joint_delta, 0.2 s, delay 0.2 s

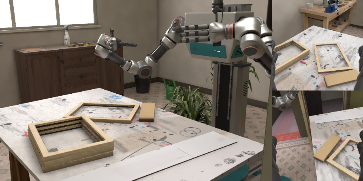R joints 28 26 14 90 -71 99 -145, 525 -274 309, 11 99 -7, 99 -11 -5, 126, tips 0 -75 145, 23 74 147, 0 74 147, -23 74 147. L joints 35 46 -4 97 -70 60 -137, 611 286 412, 55 -83 -7, -84 -54 -7, 126, tips 0 76 145, 23 -74 147, 0 -74 147, -23 -74 147. Torso joints 642. Base. Camera 1507 1109 511, -59 -76 -26, -79 62 -2

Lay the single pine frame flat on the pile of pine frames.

R499500501503501500501500 L499501502503501500501500 B615500500
